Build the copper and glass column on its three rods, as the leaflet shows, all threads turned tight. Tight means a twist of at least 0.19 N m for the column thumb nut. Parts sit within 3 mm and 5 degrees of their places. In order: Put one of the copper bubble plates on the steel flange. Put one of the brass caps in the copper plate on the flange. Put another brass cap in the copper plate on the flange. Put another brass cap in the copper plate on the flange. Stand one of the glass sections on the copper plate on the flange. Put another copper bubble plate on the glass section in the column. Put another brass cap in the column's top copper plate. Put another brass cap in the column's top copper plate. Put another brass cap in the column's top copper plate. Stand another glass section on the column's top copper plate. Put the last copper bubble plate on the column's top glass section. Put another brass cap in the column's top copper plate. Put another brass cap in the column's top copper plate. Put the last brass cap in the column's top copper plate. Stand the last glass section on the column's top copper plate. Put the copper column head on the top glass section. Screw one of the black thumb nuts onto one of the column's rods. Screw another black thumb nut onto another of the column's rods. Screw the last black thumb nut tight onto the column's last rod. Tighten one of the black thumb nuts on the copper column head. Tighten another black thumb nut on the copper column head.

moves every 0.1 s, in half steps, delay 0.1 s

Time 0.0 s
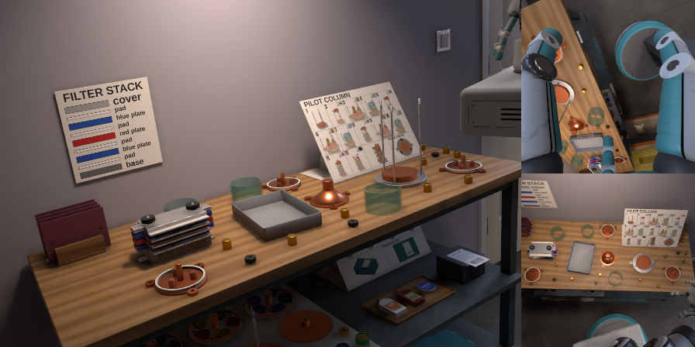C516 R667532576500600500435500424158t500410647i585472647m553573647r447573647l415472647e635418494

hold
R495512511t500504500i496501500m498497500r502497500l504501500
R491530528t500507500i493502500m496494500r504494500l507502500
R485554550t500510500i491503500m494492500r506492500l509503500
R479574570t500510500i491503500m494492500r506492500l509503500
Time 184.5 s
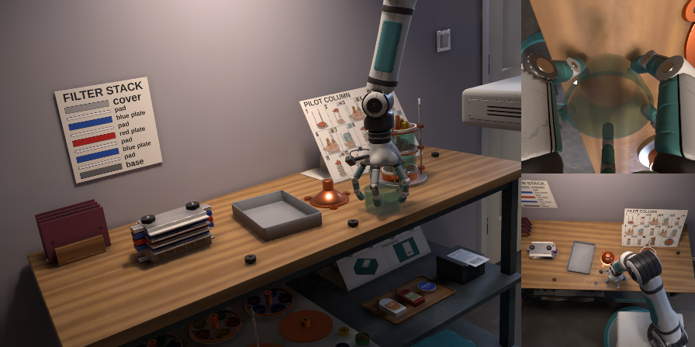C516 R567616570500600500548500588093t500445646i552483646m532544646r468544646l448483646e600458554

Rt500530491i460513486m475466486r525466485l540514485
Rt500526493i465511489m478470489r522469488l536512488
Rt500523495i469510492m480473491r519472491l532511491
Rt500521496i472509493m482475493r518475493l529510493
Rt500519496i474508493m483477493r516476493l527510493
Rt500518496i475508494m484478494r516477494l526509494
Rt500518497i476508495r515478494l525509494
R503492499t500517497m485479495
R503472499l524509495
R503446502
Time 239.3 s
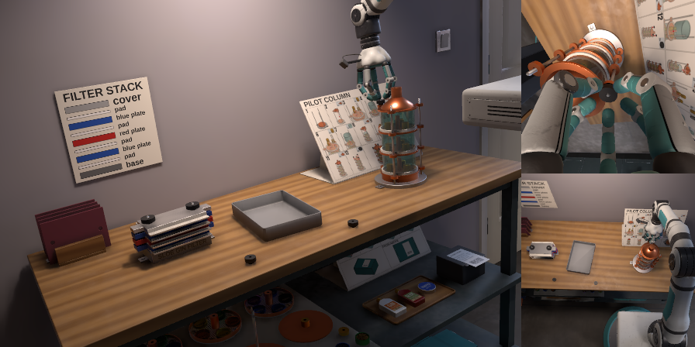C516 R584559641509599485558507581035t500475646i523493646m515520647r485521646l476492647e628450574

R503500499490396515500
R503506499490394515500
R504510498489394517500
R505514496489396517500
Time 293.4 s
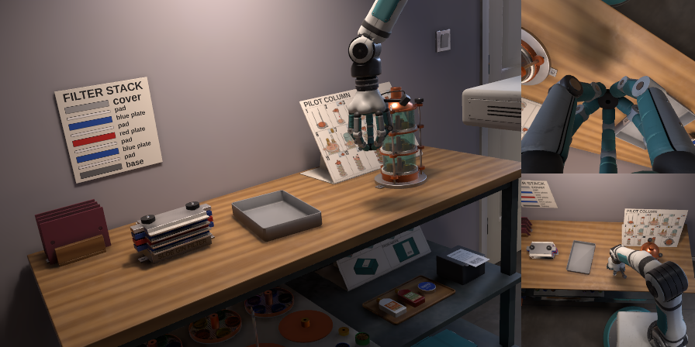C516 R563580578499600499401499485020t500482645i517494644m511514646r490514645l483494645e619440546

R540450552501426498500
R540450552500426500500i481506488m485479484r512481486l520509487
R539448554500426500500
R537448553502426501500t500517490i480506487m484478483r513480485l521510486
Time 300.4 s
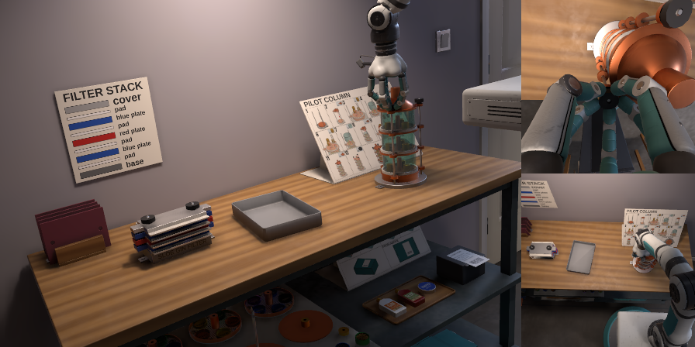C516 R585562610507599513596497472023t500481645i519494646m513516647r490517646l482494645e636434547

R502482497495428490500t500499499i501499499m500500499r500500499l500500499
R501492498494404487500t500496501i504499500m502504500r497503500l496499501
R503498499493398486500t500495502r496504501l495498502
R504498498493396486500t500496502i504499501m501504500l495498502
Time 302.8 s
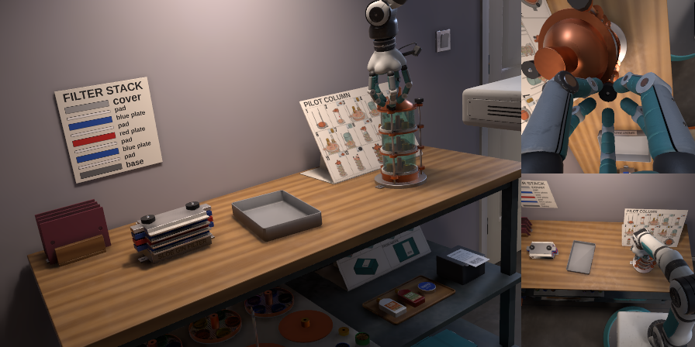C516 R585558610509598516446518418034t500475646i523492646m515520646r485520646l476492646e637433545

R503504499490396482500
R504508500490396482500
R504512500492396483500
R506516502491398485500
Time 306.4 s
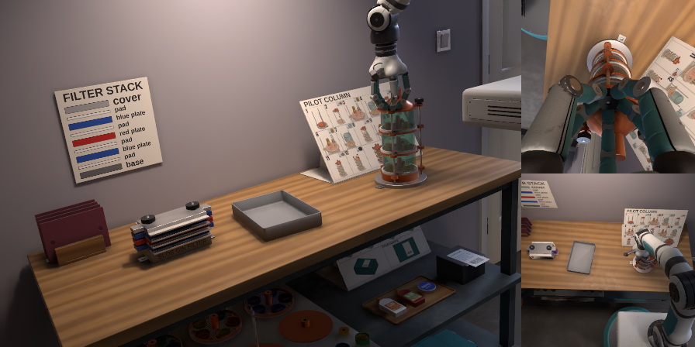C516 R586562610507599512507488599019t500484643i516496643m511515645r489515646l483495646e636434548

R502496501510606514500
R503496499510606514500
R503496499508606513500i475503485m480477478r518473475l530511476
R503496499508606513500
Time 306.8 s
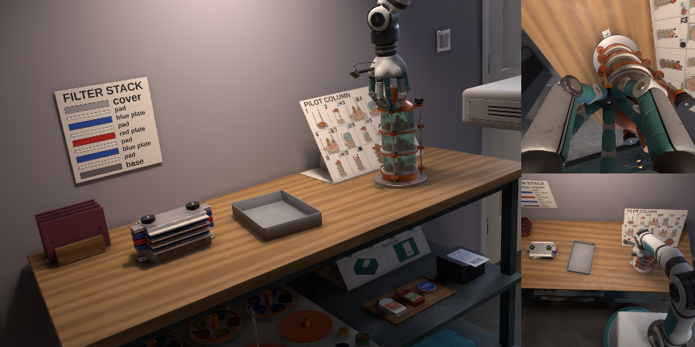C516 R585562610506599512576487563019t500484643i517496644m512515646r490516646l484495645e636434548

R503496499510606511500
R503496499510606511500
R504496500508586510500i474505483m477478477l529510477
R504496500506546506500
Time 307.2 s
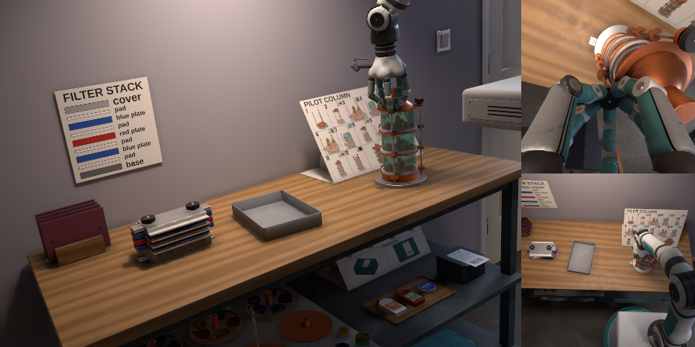C516 R585563610507599512599494490019t500484643i518494645m513515646r492516645l484496644e636434548

hold
hold
R503494499t500514492i478505487m482481483r513477482l524508483
R503490499500498500500t500505497i491502495m492493494r505490494l510503494
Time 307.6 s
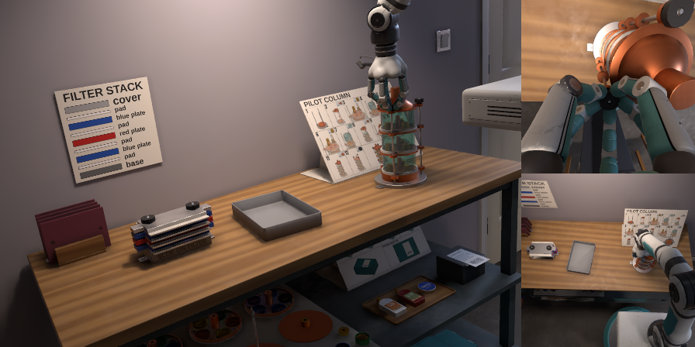C516 R585563610507599513595497470019t500484644i518494645m513514646r492515645l484495644e636434548

R502482497499488497500t500500499i499500500m500501500r500501500l500501500
R502476497499472494500t500500499i500500499l500500499
R502474497497440491500t500500499i500500499r500501499l500500499
R502484497493412488500t500499500m501500499r500500499
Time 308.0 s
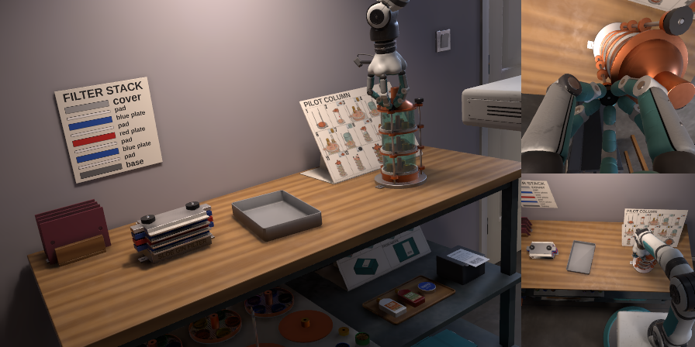C516 R585559610507599513599495485022t500483643i518494645m513516646r491517645l483495644e637433547

R501496498493400486500t500495502i504499501m502503500r497503501l495498501
R503500499493396486500t500495503i504498502m502504501r496503502l494498502
R503500499493396486500t500495502i504498501m501504501r496503501l495498502
R504498498493396486500t500496502i503499501r497502501
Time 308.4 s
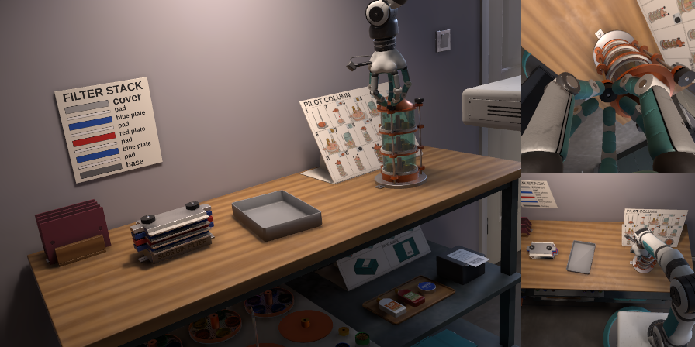C516 R585558610508599514581486556029t500478646i522493646m515518646r488519646l479494645e637433546

R504498498493396486500l498499501
R503498499493396486500m500501500
R503498499494396484500r499500500
R503498499494396484500
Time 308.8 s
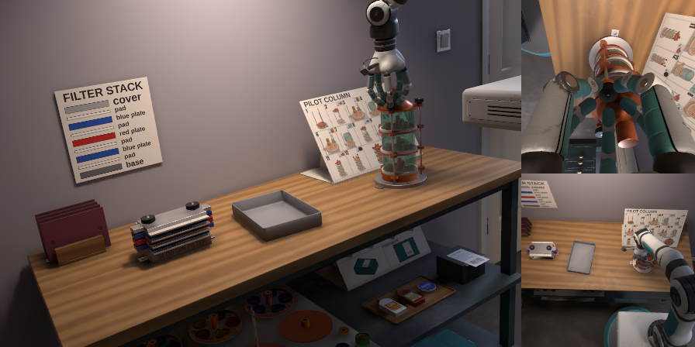C516 R585558610508599514517484597034t500475647i524492646m515520646r486520646l476493646e637433546

R503498499492396483500
R504498500492396483500
R503498499491396485500
R503498499491396485500
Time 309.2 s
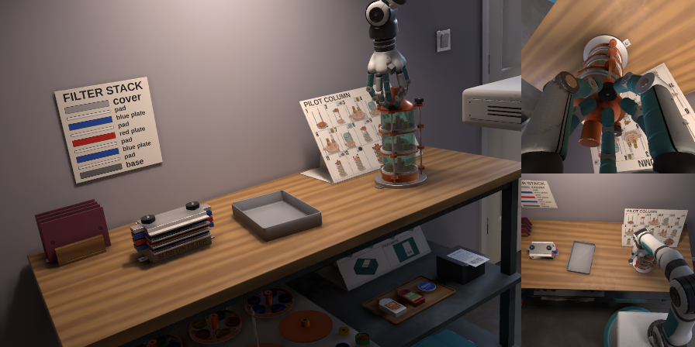C516 R585558610509598515442492581034t500475647i524492646m515520646r485520646l476492646e637433545

R503498499492396483500
R503498499492396483500
R504498498492396483500
R504498498492396483500
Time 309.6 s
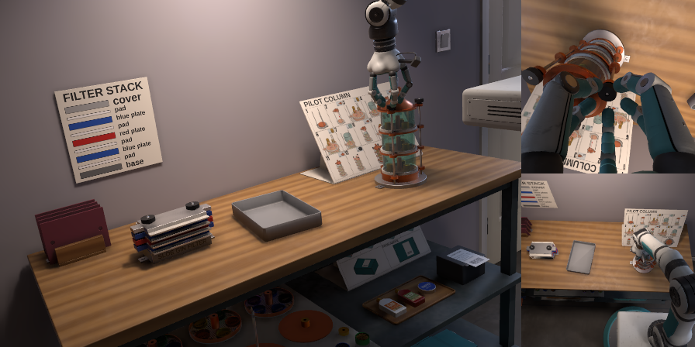C516 R585558610509598516402506518034t500475647i524492646m515520646r485520646l476492646e637433545

R503498499492398483500
R503498499492398483500
R503498499492396483500
R501498498490396482500
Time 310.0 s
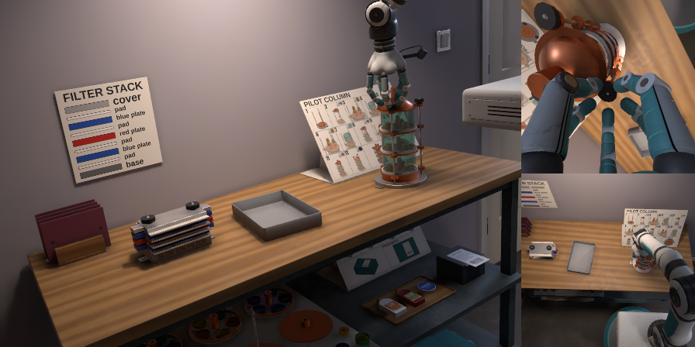C516 R585558610509598517419517444034t500475647i524492646m515520646r485520646l476492646e637433545

R501498498491396480500
R503500499491396480500
R506502499490396482500
R504506500489398483500
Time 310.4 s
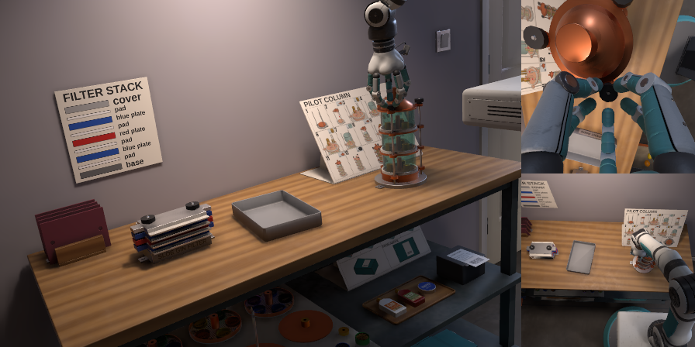C516 R585559610510598517484519403034t500475647i524492646m515520646r485520646l476492646e637433545

R503510502489398483500
R505516503490396482500
R506514502493416486500
R504506500495456492500
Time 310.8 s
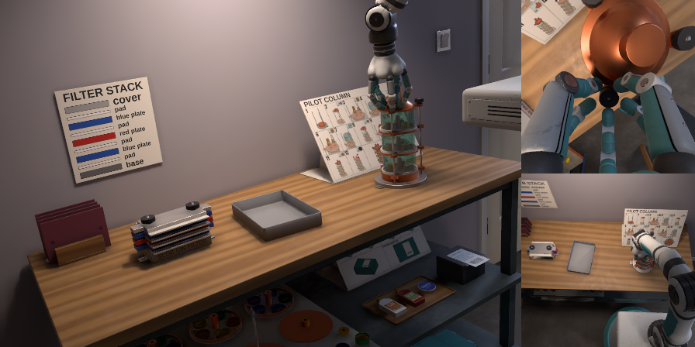C516 R585562610510598517557509418034t500475647i524492646m515520646r485520646l476492646e636433546

hold
R503498499
hold
Rt500504499i497501500m498498500r501498500l503501500
Rt500506499i496501500m497496500r502497500l504501500
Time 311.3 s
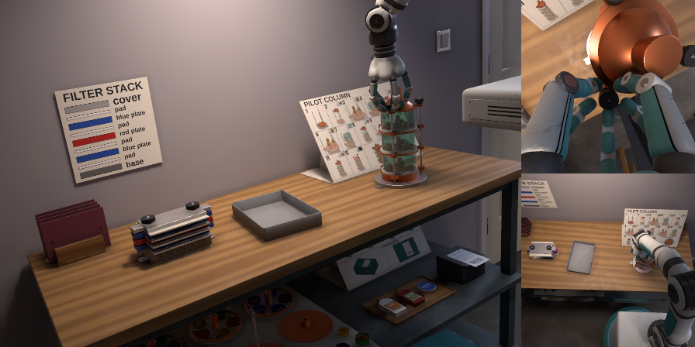C516 R585562610510598517566506425034t500475647i524492646m515520646r485520646l476492646e635434547

R503498499501502503500t500505500i495501500l505501500
R503498499498506503500t500503500i496501500m497496500r503497500l504501500
R504498500497528508500t500501499i497501498m498497498r502498498l503501498
R504498500500570514500t500506496i489504494m494491494r506492495l510503494
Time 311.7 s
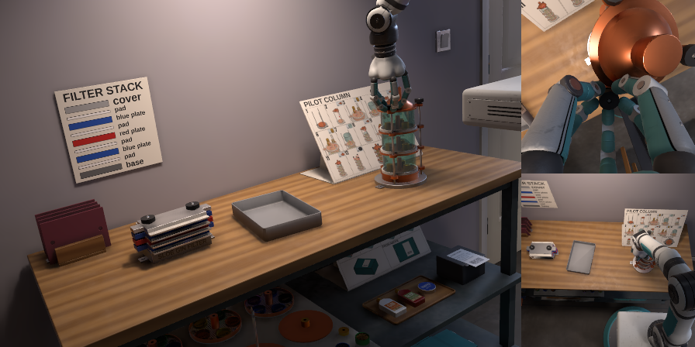C516 R585562610509598517564507423025t500480647i520493647m512517647r487517646l481494647e635434547

R503498499502600518500t500508495i487505492m492489492r507490493l513504492
R503498499505608518500t500510494i485506491m490488491r508488492l516504491
R503496499507608514500t500515491i478508485m485482486r512482487l523507485
R501496498507606514500t500520488i473510481m482478481r516478482l528508480
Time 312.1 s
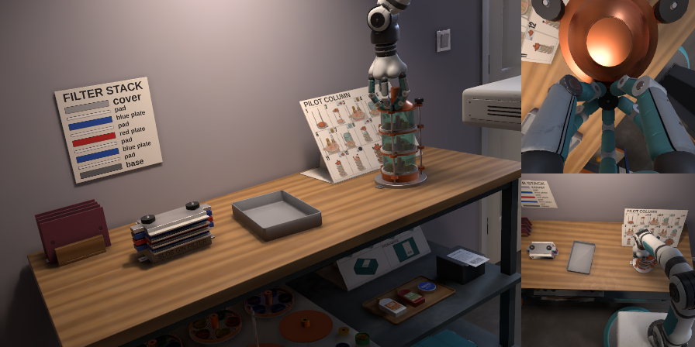C516 R586563611507599513505513401020t500482645i518493645m512514645r489515644l482495645e636434548

R501496498507606514500t500521487i472510480m481478480r517477481l530509478
R503496499509606515500r516478481l530508478
R503496499509606515500t500519488i475509483m482482484r514480484l527507481
R501496498507606514500t500516491i479507487m485486488r512484488l523505485
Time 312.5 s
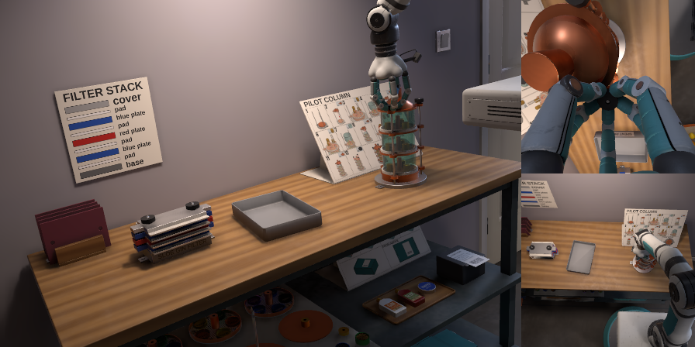C516 R586563610507599513432514428019t500482645i517494644m512513644r490514644l482495645e636434548

R501496498507606514500t500517489i478508485m484484486r514482485l526506481
R503496499510606514500t500515491i481507488m486486489r513484487l524506484
R503496499510606514500t500517490i479507487m485484487r514482485l527507482
R500496500509606515500t500519488i476507485m483481484r517479481l530508478
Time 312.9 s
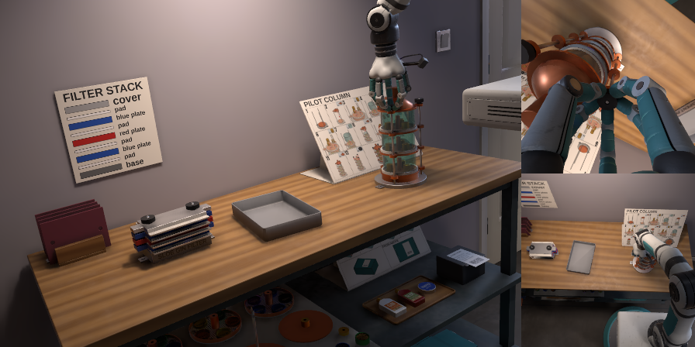C516 R586563610508599512400508498019t500483645i516495644m511514644r489514645l482494646e636434548

R502496501509606515500
R502496501510606514500i477506486
R502496501510606514500t500518489
R503496499510606514500r518478480l530508477
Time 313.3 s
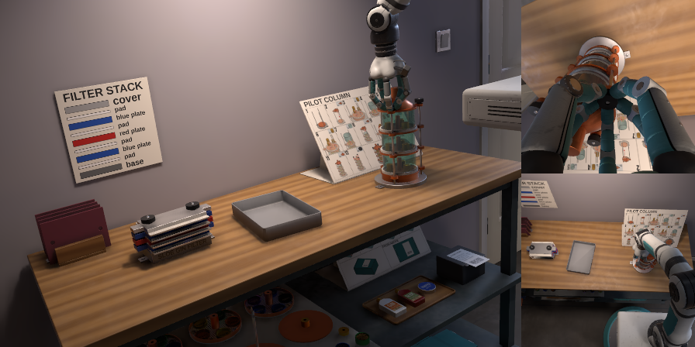C516 R586563610508599512429497570019t500483644i516495643m510514644r488514645l482494646e635434548

R503496499510606514500
R503496499510606514500
R502496501510606514500i476504486m483479482r518477479
R502496501510604514500
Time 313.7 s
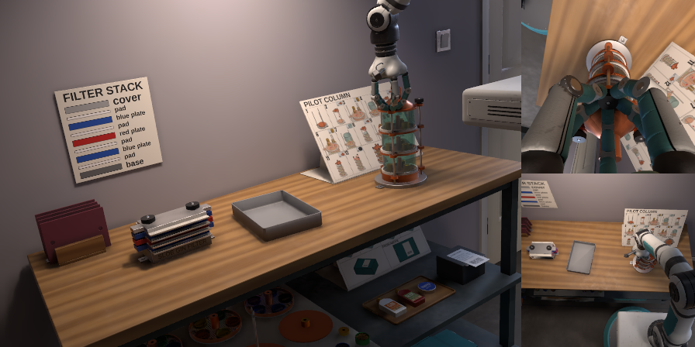C516 R586563610507599512500488599019t500484644i516496644m511515645r489515646l482495646e636434548

R503496499510604514500
R504496500510606514500t499516490m482479481r518476478
R504496500508606513500
R504496500508606513500t499515491l528507480
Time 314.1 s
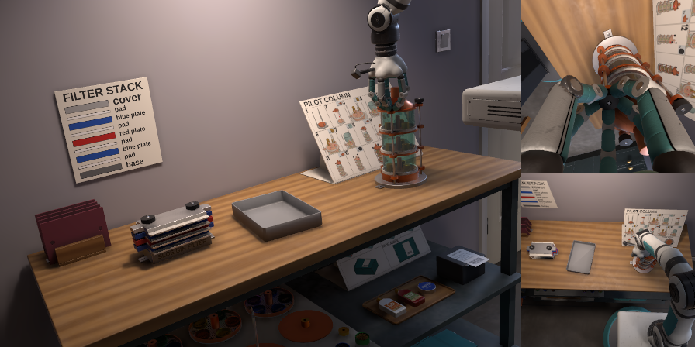C516 R585563610506599512571487569019t500484643i517494645m511515646r489515646l483495645e636434548

R504496500510606511500
R503496499510606511500
R503496499508600513500
R503496499505562508500i475507484m480479481r516477480l527507481
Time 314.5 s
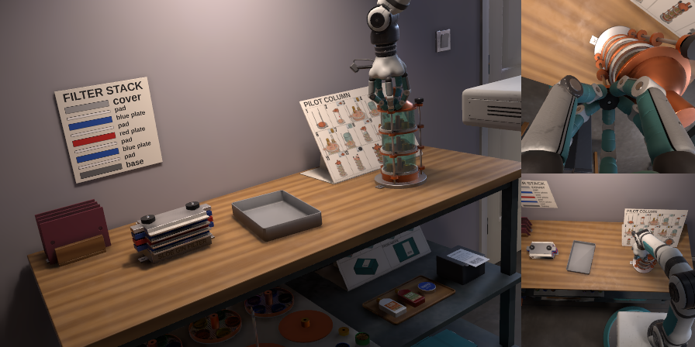C516 R585563610507599513600493498019t500484644i517493645m512515646r490515645l483495644e636434548

R503496499503522502500
Rt500514492i478507486m481483483r514480483l524506484
Rt500509495i483505491m484487488r511484488l519504489
hold
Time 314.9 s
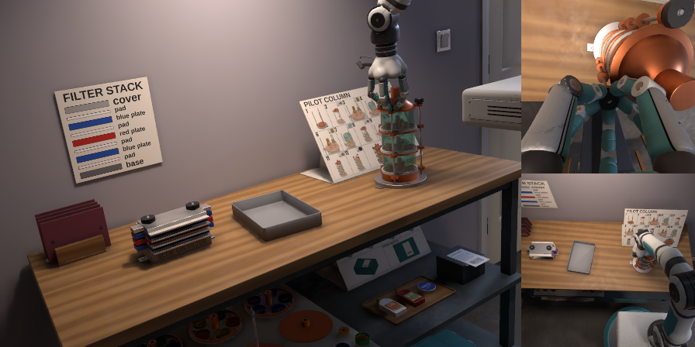C516 R585563610507599513595498470019t500484644i518494646m512515646r490515645l483495644e636434548

Rl519503489
Rt500505498i491502496m492493495r506492495l510502495
R503494499t500501500i499500500m500499500r501500500l500501500
R504488498498494499500t500500499i500500499m501500500r500501500l500501500
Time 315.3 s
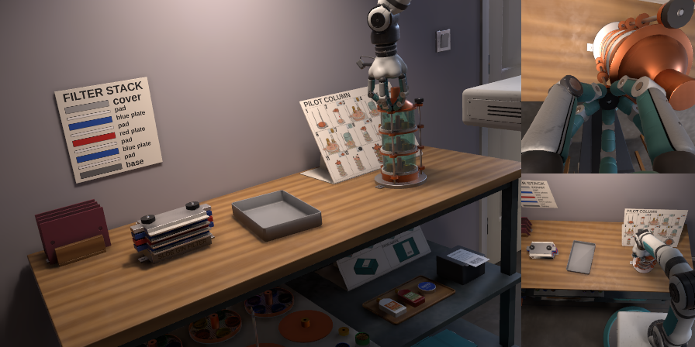C516 R585563610507599513596498471020t500483644i518494646m512515646r490515645l483495645e636434548

R502480497499484497500t500500499i501500499m500500499l500500499
R502478497499460494500t500500499i500500499m500500499r500500499l500500499
R502484497495426490500t500499500i501500500m500501499r500500499
R504494498493404486500t500496501i504499500m502504500r498503500l496498501
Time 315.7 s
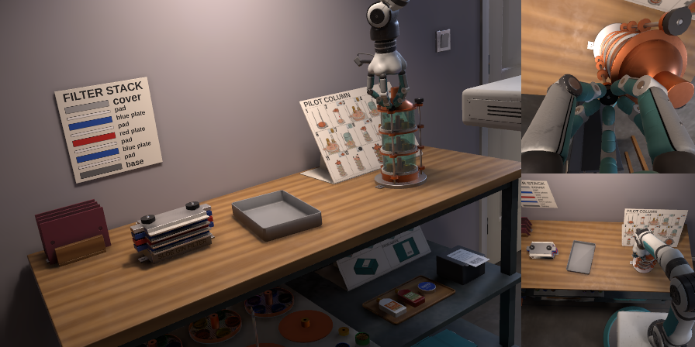C516 R585559610507599514599495485022t500482644i519493646m513516646r489516645l482495645e637433546

R503498499493396486500t500494502i504499501r497503502
R503498499493396486500i504499501m502503501r497503502l496498502
R504498498493396486500t500496501m501502501
R504498498493396486500l498499501
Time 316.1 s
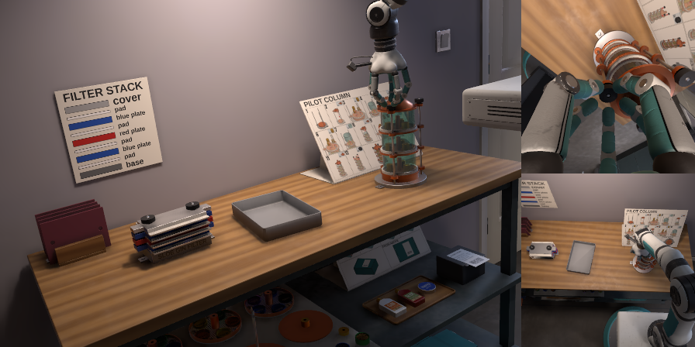C516 R585559610508599514582486556031t500477646i523492646m514519646r487519646l478493646e637433546

R503498499494396484500r499501500
R503498499494396484500
R503498499491396485500
R503498499491396485500
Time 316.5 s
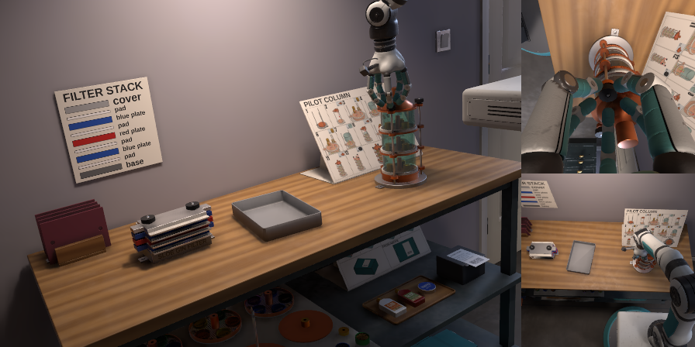C516 R585559610508599515517484597034t500475646i524492647m515520647r485520647l476493647e637433546

R503498499494396484500
R503498499494396484500
R503498499492396483500
R503498499492396483500
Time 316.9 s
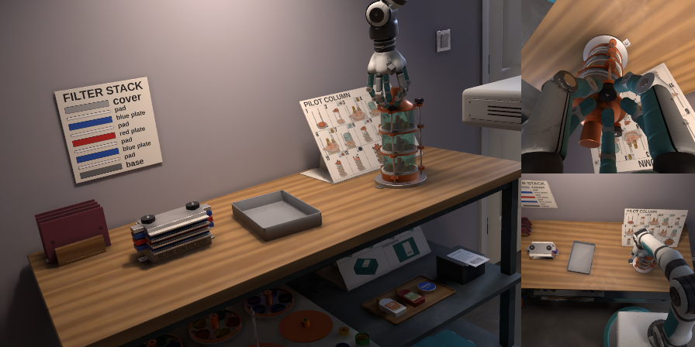C516 R585559610508598516443492582034t500475646i524492647m515520647r485521647l476493647e637433545

R504498498492396483500
R504498498492396483500
R503498499492396483500
R503498499490396482500
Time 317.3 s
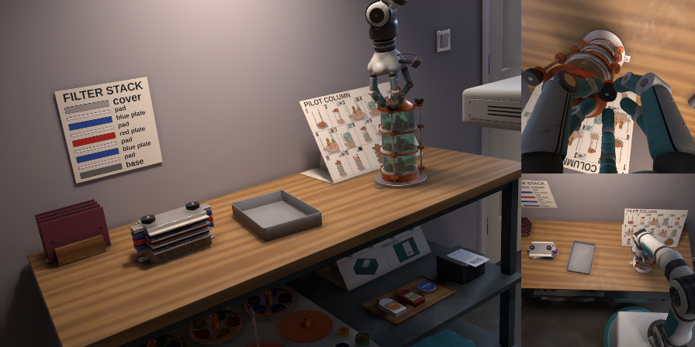C516 R585559610509598516402506518034t500475646i524492647m515520647r485521647l476493647e637433545

R503498499490396482500
R503498499492396483500
R503498499492396483500
R503498499490398482500
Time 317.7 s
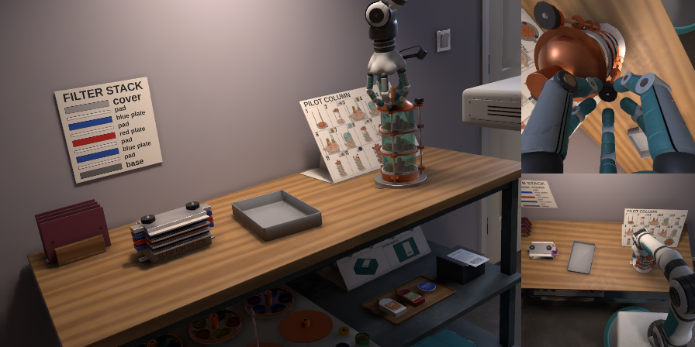C516 R585559610509598517419517444034t500475646i524492647m515520647r485521647l476493647e637433545

R501498498491398480500
R503500499492396483500
R504504498490396482500
R504508500490396482500
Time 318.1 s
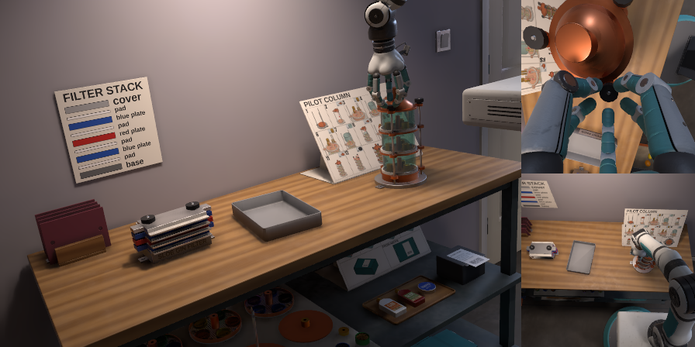C516 R585559610510598518484519403034t500475646i524492647m515520647r485521647l476493647e637433545

R503514502490396482500
R505516503490402482500
R506510502493436488500
R504502500
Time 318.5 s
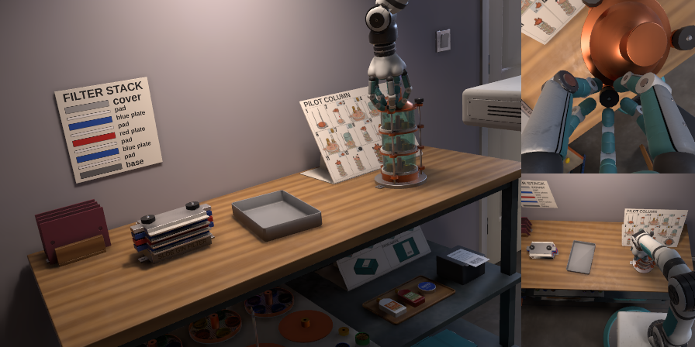C516 R585562610510598518557509418034t500475646i524492647m515520647r485521647l476493647e635434547

R504498498500496500500
R503498499
Ri499500500m499499500r501499500l502500500
Rt500504500i495502500m497496500r503496500l505501500
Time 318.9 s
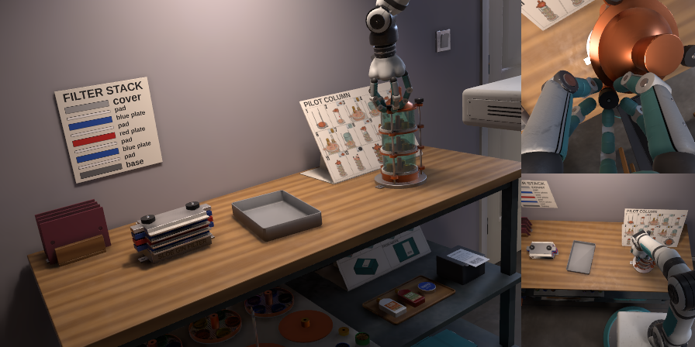C516 R585562610510598518566507425034t500475646i524492647m515520647r485521647l476493647e635434547

R503498499499502502500
R504498498498504503500t500504501i495502500m497496500r503496500l505502500
R504498500497512505500t500504501r502497500l503501500
R504498500498548511500t500504498i492502496m495494496r504494496l507502496
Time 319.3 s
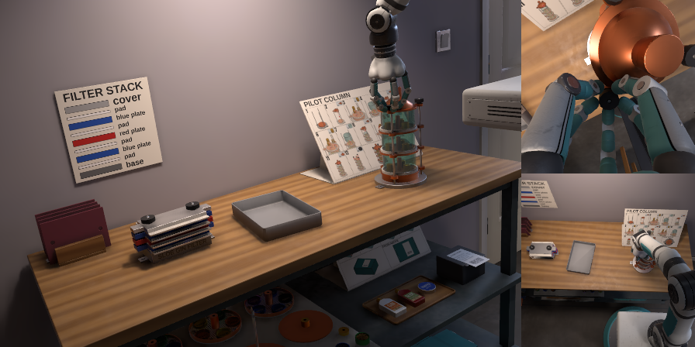C516 R585562610509598517565507424026t500478646i520494647m512517647r488517647l481494647e635434547

R504498500502588516500t500509494i484506490m490487490r510487490l515505490
R503498499505608518500t500501500i499501500m499499500r501498500l501500500
R503496499506608516500t500502500i497503499m498499500r502498500l504500499
R503496499507606514500t500507497i489505494m493492495r506491495l511503494
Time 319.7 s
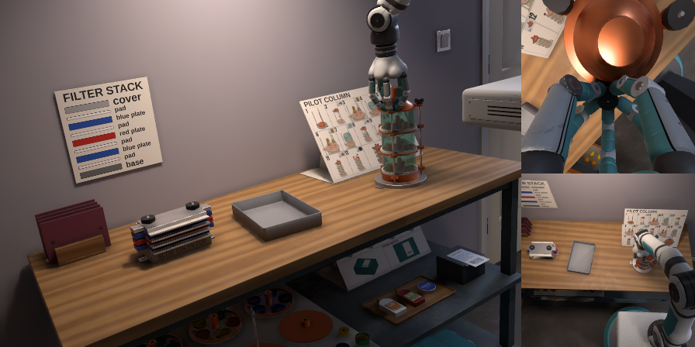C516 R586563610507599513515512402021t500481646i518493646m511514646r489515646l482495646e636434548

R503500499508606513500t500513492i481508488m488485489r511484488l520505488
R501500498510606514500t500510494i486507491m491489492r509487491l516504491
R501498498509606515500t500508496i488506493m492491494r508490493l514503493
R503498499509606515500t500510496i487507493m491490494r509489493l515504492
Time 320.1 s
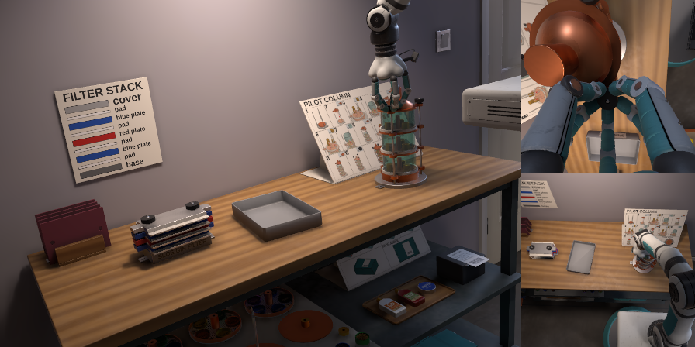C516 R586563610508599513440515422020t500482646i517492646m511514645r489515646l482495646e636434548

R502498501507606514500t500511495i487508493m491489493r510488492l517504491
R502498501507606514500t500510495l517504490
R502498501509606515500t500509495i489507494m492490494r509489492l515503491
R503498499509606515500t500507496i492507496m493493495r507491494l513502493
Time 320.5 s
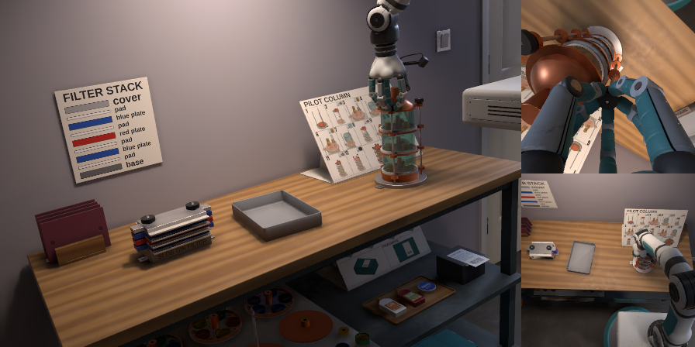C516 R586563610508599512401509489020t500482646i516492645m511514645r489515646l482495647e635434548

R503498499509606515500t500506497i493506497m494493496l512502494
R502498501508606513500
R502498501508606513500r508490493l513502493
R502500501510606514500m494492495
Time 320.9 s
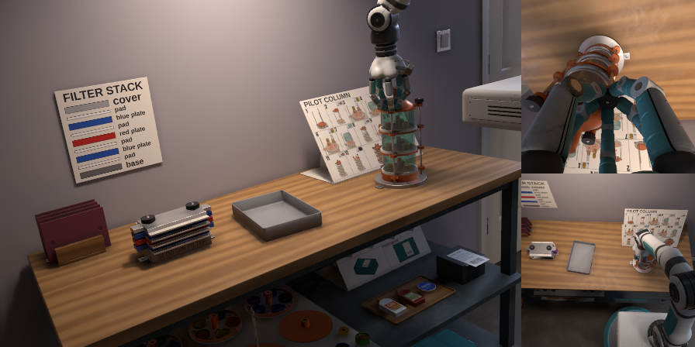C516 R586562610508599512422498563021t500482646i516493645m510515646r488515647l482495647e635434548

R503500499510606514500i494505497r508491493
R503498499510604514500
R503500502509604515500
R503500502509606515500t500504498i493505497m493491494r510490492l513502493
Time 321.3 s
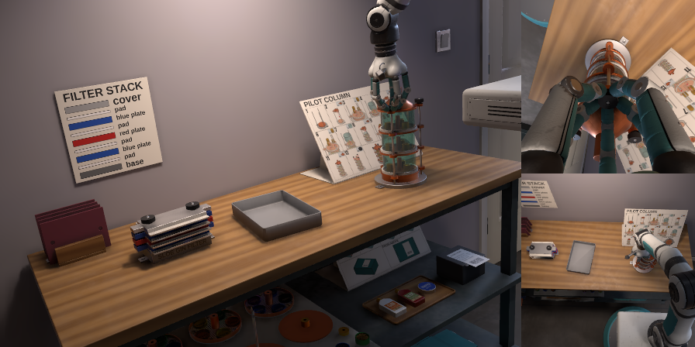C516 R586563610508599512490488599021t500483645i516494645m510515646r488516647l482495647e635434548

R504498500508606513500
R503500499508606513500t500505498i492505496m493490493r510489492l514502493
R503500499508606513500i490505495m491489492r510488491l514503492
R504498500510606514500m491488492r511488491
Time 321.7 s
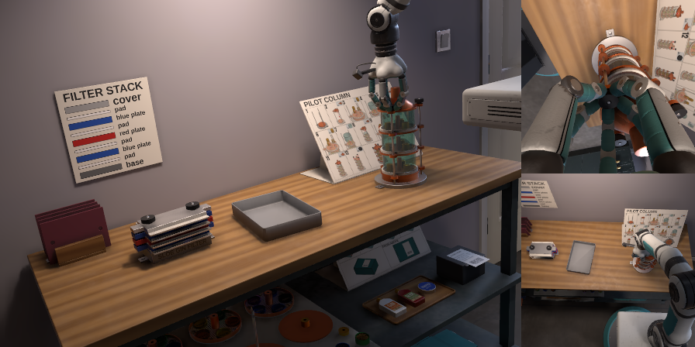C516 R585563610507599512563486576021t500483645i517494646m511516647r488516647l482496646e636434548

R504500500510606514500i490506495l514502493
R503500499508606513500r510488492l513502493
R503498499508606513500m490489492r509489492
R504500500507582512500
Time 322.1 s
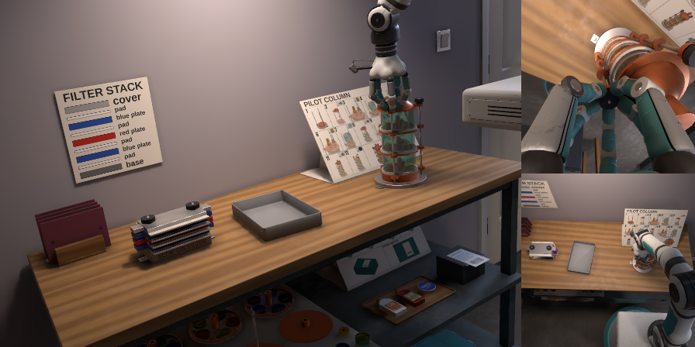C516 R585563610507599513599492508021t500483645i518493647m512515647r489516646l483496646e636434548

R504500500504540505500i490507494m490490492r508490493l512501494
hold
hold
R503496499500500500500t500504498i492505495m492492494r506493495l509501496
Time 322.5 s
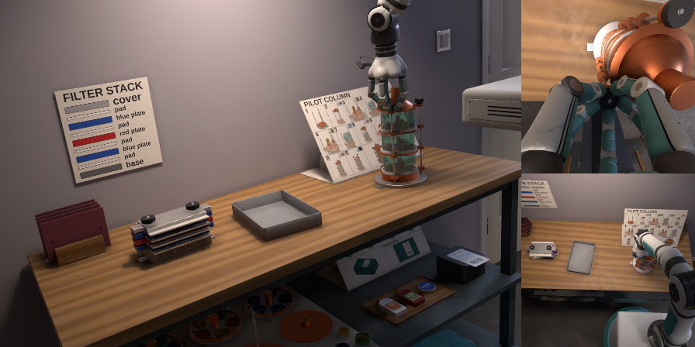C516 R585563610507599513595497470021t500482646i518493647m512515647r489515646l483496645e636434548

R503494499500498500500t500501500i497502499m497497499r502497499l503500499
R504486498501488498500t500499500i501500500m501500500r500501500l499500500
R502478497500472496500
R500478496497440491500t500500499m501501499r500501499l500500499
R502486497494410487500t500499500i501500500l499500500
